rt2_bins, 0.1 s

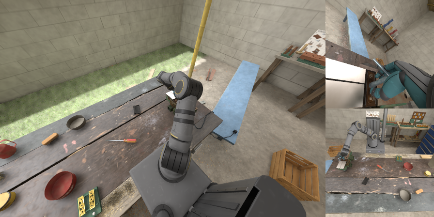R 383 -350 964, -12 -4 -99, -61 -78 10, 26, tips 13 20 104, 20 59 105, 5 58 105. Base. Head -38 52. Camera -1 111 1560, 49 -39 -78, -62 -78 0

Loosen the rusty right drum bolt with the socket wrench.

0 127 129 135 131 123 128 140 128 124 128 128 133 128 128 133 128 128 128 128 128 128
